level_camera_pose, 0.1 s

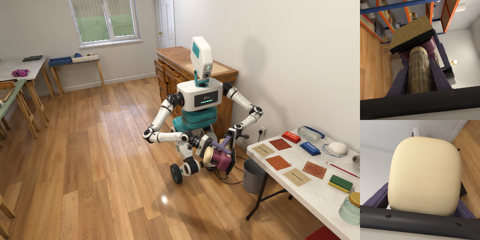R 221 793 872, 81 28 -51, -29 96 7, 98. L 214 791 949, -56 -2 -83, 1 -100 2, 42. Base. Camera 1669, -2 52 86, 100 4 0
R555698468581528449471596507098 L554698487444498417501400502042 B500500500

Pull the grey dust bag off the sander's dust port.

R555697468581528449471595506088 L554698488444498417501400502036
